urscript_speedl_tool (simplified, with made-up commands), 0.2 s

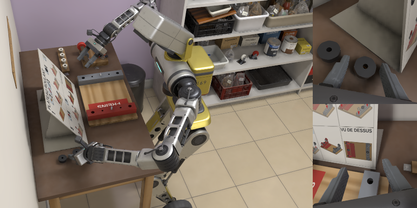R -273 1200 1510, -61 62 -50, -64 0 77, 62. L -244 1331 1032, -56 64 52, 68 0 73, 56. Base. Camera 2169, 6 70 72, 100 -8 0

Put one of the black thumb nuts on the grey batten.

right: speedl(in_tool([0.000, 0.000, 0.000, 0.00, 0.00, 0.00]), a=5)
right: rq_move(110)
left: speedl(in_tool([0.000, 0.000, 0.000, 0.00, 0.00, 0.00]), a=5)
left: rq_move(198)
set_base([0.000, 0.000, 0.00])
